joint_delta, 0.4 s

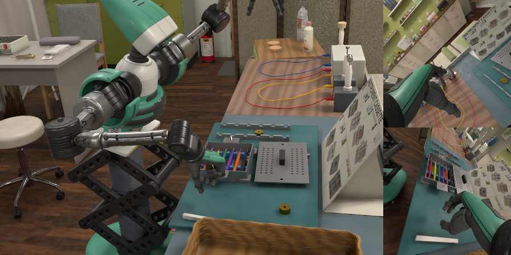R joints 136 84 -116 92 126 -81 -67, 480 -395 88, 0 -2 -100, 28 96 -2, 26, tips 15 27 124, 24 68 125, 6 67 125, -10 40 65, -21 40 59. L joints 140 55 -68 91 89 -111 35, 480 280 410, 0 0 -100, -100 0 0, 96, tips 15 12 123, 21 -106 124, 4 -106 125, -13 -107 122, -28 -104 102. Torso joints 147. Base. Camera 893 -1366 765, -37 82 -43, 92 38 -8

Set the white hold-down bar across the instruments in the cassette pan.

R449404453290590402218500t500500500i500500500m500500500r500500501l500500500 L498501499502500501500500 T501 B500500500
